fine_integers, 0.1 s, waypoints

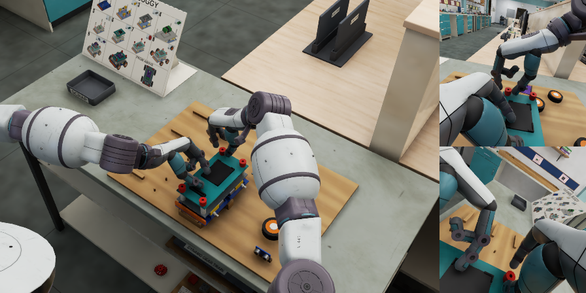R 875 42 892, 0 9 -100, 11 99 9, 12, tips 21 35 153, 23 81 155, 9 55 93. L 762 24 887, 23 -62 -75, -95 -32 -2, 15, tips 21 -32 153, 23 -81 155, 9 -54 93. Base. Camera 111 -545 1905, 54 42 -72, 61 -79 0
87520,4171,89238,-1741,-31317,-1383,1221,2139,3529,15334,2291,8100,15537,889,5481,9261,76187,2396,88657,21219,-15312,8177,1466,2145,-3226,15345,2307,-8063,15452,895,-5401,9325,0,0,0

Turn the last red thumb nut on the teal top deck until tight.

87688,4094,89009,-3028,-31305,-1110,1249,2153,3605,15327,2302,8042,15534,888,5496,9225,76530,2382,87432,21223,-15427,7857,2424,1800,-3152,15342,1815,-9815,15632,894,-5399,9335,9,-41,5
